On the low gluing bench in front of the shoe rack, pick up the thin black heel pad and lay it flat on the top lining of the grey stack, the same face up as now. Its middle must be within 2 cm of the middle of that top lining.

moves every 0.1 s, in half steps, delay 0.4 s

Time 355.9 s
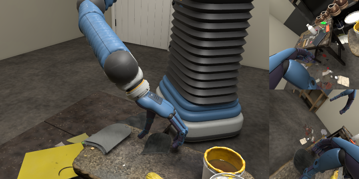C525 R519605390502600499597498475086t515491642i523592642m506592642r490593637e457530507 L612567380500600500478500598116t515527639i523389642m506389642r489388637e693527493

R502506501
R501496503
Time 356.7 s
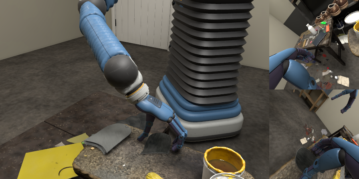C525 R519608390502600499597498475086t515490641i523592642m506592642r490593637e457531507 L612567380500600500478500598116t515527639i523389642m506389642r489388637e693527493

Rt500506501i500494500m500494500r500494500
Rt500509502i500491500m500491500r500491500
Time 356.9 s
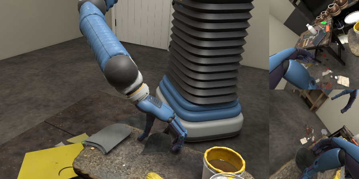C525 R519608390502600499597498475086t515490641i523592642m506592642r490593637e457531507 L612567380500600500478500598116t515527639i523389642m506389642r489388637e693527493

Rt500510502i500489500m500490500r500490500
Rt500511502i500489500m500490500r500490500
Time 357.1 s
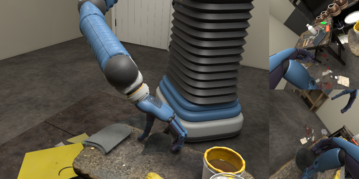C525 R519608390502600499597498475086t515491641i523592642m506592642r490593637e457531507 L612567380500600500478500598116t515527639i523389642m506389642r489388637e693527493

Rt500512502i500489500m500490500r500490500
Rt500501500i500499500m501500500r500494500
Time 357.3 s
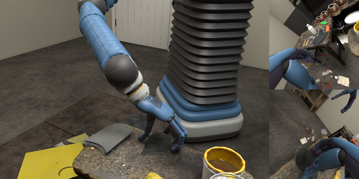C525 R519608390502600499597498475081t515493641i523589642m506589642r490590637e457531507 L612567380500600500478500598116t515527639i523389642m506389642r489388637e693527493

R502498501501500498500t500506501i499498499m500499499r500498500
Rt500508501i499497499m500497499
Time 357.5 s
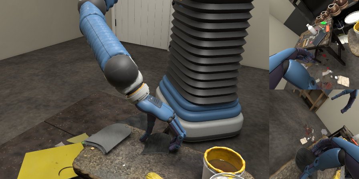C525 R519608390502600499597498475069t515498642i523583642m506583642r490583637e457531507 L612567380500600500478500598116t515527639i523389642m506389642r489388637e693527493

R502496501t500508502r500498500
Ri500497500m500497500
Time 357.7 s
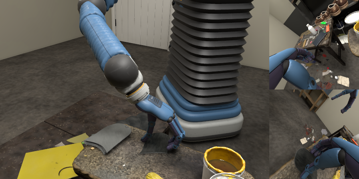C525 R519607390502600499597498475063t515501643i523578642m506579642r490578637e457531507 L612567380500600500478500598116t515527639i523389642m506389642r489388637e693527493

hold
R502494501
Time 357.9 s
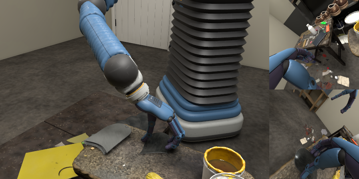C525 R519607390502600500597498475061t515501643i523576642m506579642r490574637e457531507 L612567380500600500478500598116t515527639i523389642m506389642r489388637e693527493

hold
Rt500506501i500497500m500498500r500499500
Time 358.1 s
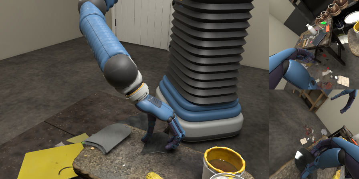C525 R519607390502600500597498475060t515502643i523576642m506578642r490574637e458531507 L612567380500600500478500598116t515527639i523389642m506389642r489388637e693527493

R501496503t500506501i500496500m500497500
Rt500507501i500496499r500499500
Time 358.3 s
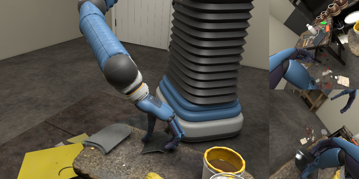C525 R519607390502600500597498475058t515503643i523575642m506577642r490573637e457531507 L612567380500600500478500598116t515527639i523389642m506389642r489388637e693527493

Rt500507501i500496499m500497499r500498500
Rt500507501i500496499m500497499r500498500
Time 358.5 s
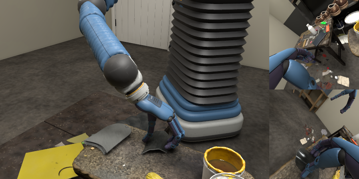C525 R519607390502600500597498475056t515505644i523575642m506577642r490572637e457531507 L612567380500600500478500598116t515527639i523389642m506389642r489388637e693527493

Rm500497500r500498500
R502494501t500506500r500498500
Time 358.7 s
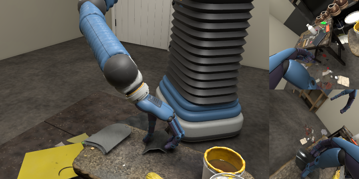C525 R519607390503600500597498475053t515506644i523573642m506575642r490572637e457531507 L612567380500600500478500598116t515527639i523389642m506389642r489388637e693527493

Rt500504500i500498500r500498500
Ri500497500m500497500r500498500
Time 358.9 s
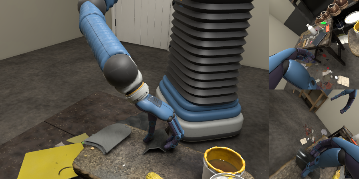C525 R519607390503600500597498475050t515508644i523572642m506574642r490571637e457531507 L612567380500600500478500598116t515527639i523389642m506389642r489388637e693527493

Rt501504501i500496500m500496500r500497500
hold
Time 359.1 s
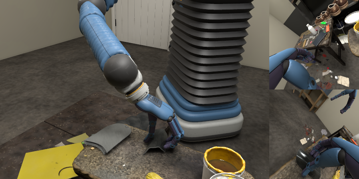C525 R519607390503600500597498475047t515510645i523570641m506573641r490570637e457531507 L612567380500600500478500598116t515527639i523389642m506389642r489388637e693527493

Rt500505501i500497500r500498500
Rm500498499r500498500
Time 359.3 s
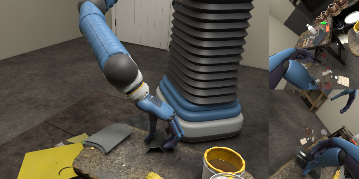C525 R519607390503600500597497475045t515511644i523570641m506572642r490569637e457530507 L612567380500600500478500598116t515527639i523389642m506389642r489388637e693527493

Rt500504500i500497500
Rm500498500
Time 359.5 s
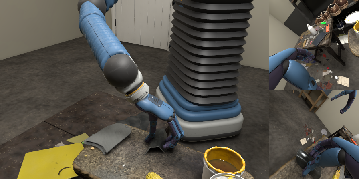C525 R519607390503600500597497475043t515512644i523568642m506570642r490567637e457531507 L612567380500600500478500598116t515527639i523389642m506389642r489388637e693527493

R501494503t500505500r500499500
R501492503i499497499m500498500r500498500
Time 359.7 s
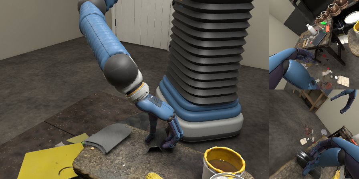C525 R519607390503600500597497475041t515513645i523568642m506569642r490566637e457531507 L612567380500600500478500598116t515527639i523389642m506389642r489388637e693527493

R499490502t500505500i499496499m500497499r500497500
R500488500t500505500
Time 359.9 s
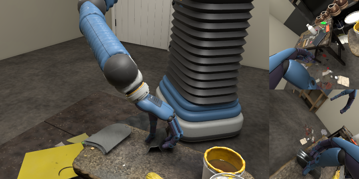C525 R519607390503600500597497475040t515513645i523567642m506568642r490565638e457531507 L612567380500600500478500598116t515527639i523389642m506389642r489388637e693527493

R500484500t500506501m500497500
R499468502i500496500m500497500
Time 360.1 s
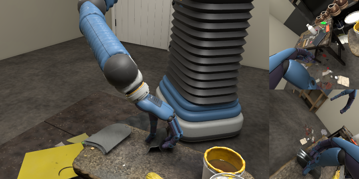C525 R519607390503600500597497475038t515514644i523567642m506568642r490564638e457530507 L612567380500600500478500598116t515527639i523389642m506389642r489388637e693527493

R491454505499502502500t500506500i500495499r500498499
R471448508499510502500t500507500i500495499m500497499
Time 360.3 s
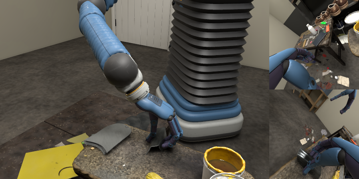C525 R519606390503600500597497475037t515515644i523566642m506567642r490564638e457530507 L612567380500600500478500598116t515527639i523389642m506389642r489388637e693527493

R450452512500520500500t500509500i500494498m500497499
R428468518500528500500t500510500i499493498m500496499
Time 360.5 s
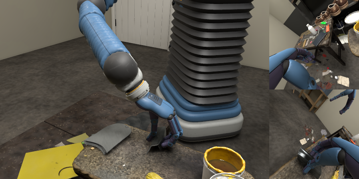C525 R519605390503600500597497475034t515516644i522565642m506566642r490562638e457530507 L612567380500600500478500598116t515527639i523389642m506389642r489388637e693527493

R414486521502534501500t501510500i499494499m500495499
R407496521501536503500t501511500i499494499
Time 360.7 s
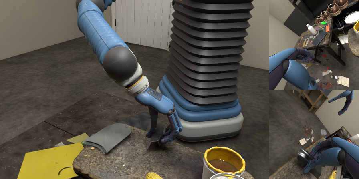C525 R518601390502600499597498474032t515517645i523564642m506565642r490562637e455528507 L612567380500600500478500598116t515527639i523389642m506389642r489388637e693527493

R410498519499534502500t501507500m500496500e459466542
R423506518499532502500t500504500i500496499m500497500
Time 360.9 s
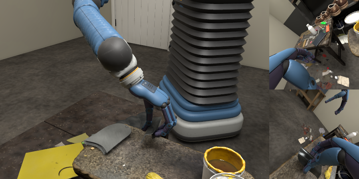C525 R515597391502600499595498470029t515519644i523563642m506564642r490561637e450525510 L612567380500600500478500598116t515527639i523389642m506389642r489388637e693527493

R440514514499528502500t500502500i500497500m500499500r500500501
R463530511t500501500i500498500r500501501
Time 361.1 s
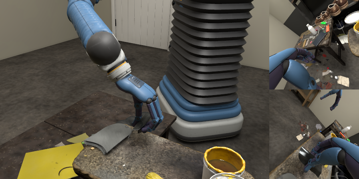C525 R504595393502600500590499457023t515522644i522560641m506561641r490561637e445521515 L612567380500600500478500598116t515527639i523389642m506389642r489388637e693527493

R478534506t500501500i500498500
R492528503t500501500m500499500r500499500
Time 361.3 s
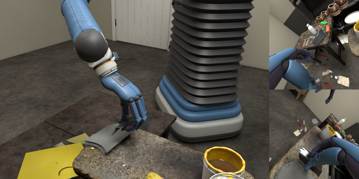C525 R494595395501600500584499445021t515524644i522560642m506560641r490561637e440517520 L612567380500600500478500598116t515527639i523389642m506389642r489388637e693527493

R497514501t500501500i500498499
R502502501t500501500
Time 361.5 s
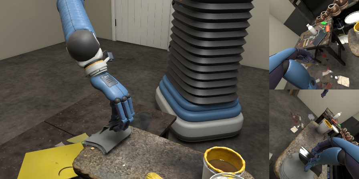C525 R489596396500600499579499439021t515524644i523560642m506560642r490561637e437515523 L612566380500600500478500598116t515527639i523389642m506389642r489388637e693526493

hold
R501494503500502500500
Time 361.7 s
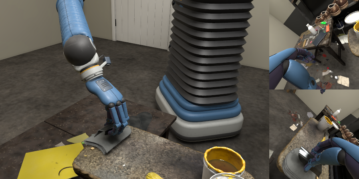C525 R485601396500600499576499435024t515522644i523561643m506561642r490562638e437516524 L612567380500600500478500598116t515527639i523389642m506389642r489388637e693526493

Rt500502500
hold
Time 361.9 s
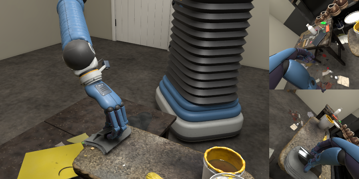C525 R484603396500600499576499436025t515521644i523561643m506561643r490561638e438517524 L612567380500600500478500598116t515527639i523389642m506389642r489388637e693526493

Rt500502500
hold
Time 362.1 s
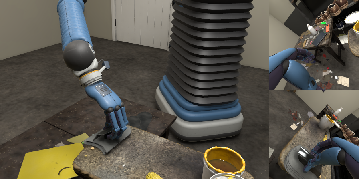C525 R484604396500600499576500436026t515520644i523561642m506561643r490561638e438517524 L612566380500600500478500598116t515527639i523389642m506389642r489388637e693526493

R502496501i500498500
hold
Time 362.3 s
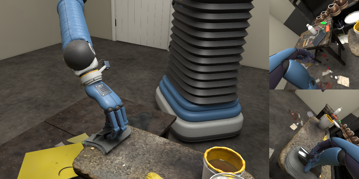C525 R484603397500600499576500435026t515520644i523561642m506561643r490561638e438517524 L612567380500600500478500598116t515527639i523389642m506389642r489388637e693526493

R502494501
R502494501
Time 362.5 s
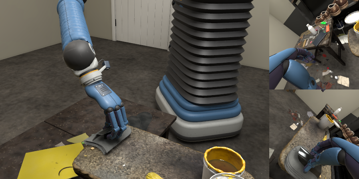C525 R484603397500600499576500435027t515519644i523561642m506561643r490561638e438517524 L612567380500600500478500598116t515527639i523389642m506389642r489388637e693526493

hold
Rt500502500
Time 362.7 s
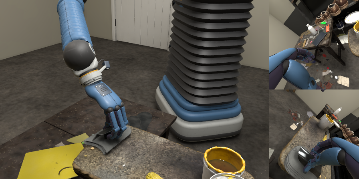C525 R484604396500600499576500435027t515519644i523561643m506562643r490561638e438517524 L612567380500600500478500598116t515527639i523389642m506389642r489388637e693526493

Rt500501500i500499500m500499500
R501498503t500499500i500501500m500501500
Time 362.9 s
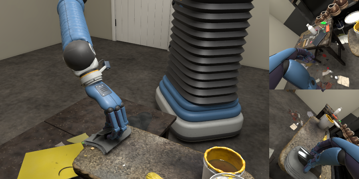C525 R485604396500600500576500435027t515519644i523561643m506562643r490561638e438517524 L612567380500600500478500598116t515527639i523389642m506389642r489388637e693526493

Rr500501500
hold
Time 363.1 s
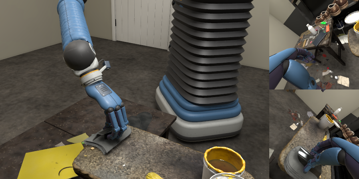C525 R485603396500600499576500435027t515519644i523561643m506562643r490561638e438517524 L612567380500600500478500598116t515527639i523389642m506389642r489388637e693526493

Rt500501500i500501500m500500499r500502500
Rt500499500i500501500m500501500r500502500
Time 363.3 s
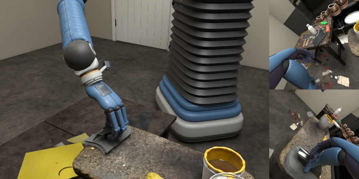C525 R485603396500600500576500435027t515519644i523561643m506562643r490561638e438517524 L612567380500600500478500598116t515527639i523389642m506389642r489388637e693526493

Rt500496500i500505500m500505500r500506500
Rt500492499i499511499m500509499r500509499
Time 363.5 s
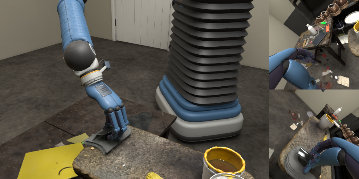C525 R485604396500600499576500435031t515517644i524563643m506563643r490561638e438517524 L612567380500600500478500598116t515527639i523389642m506389642r489388637e693526493

Rt500489499i499514498m499513498r500511499
R500498500t500486498i499513498m499514498r500511500
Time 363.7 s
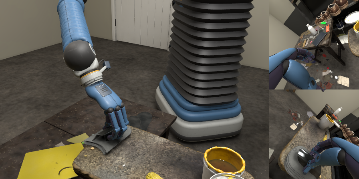C525 R485604396500600499576500435032t515516644i524564643m507564643r490563638e438517524 L612567380500600500478500598116t515527639i523389642m506389642r489388637e693526493

Rt500485498i500508500m499513499r500510500
Rt500495499i500502500m500503500r500505500
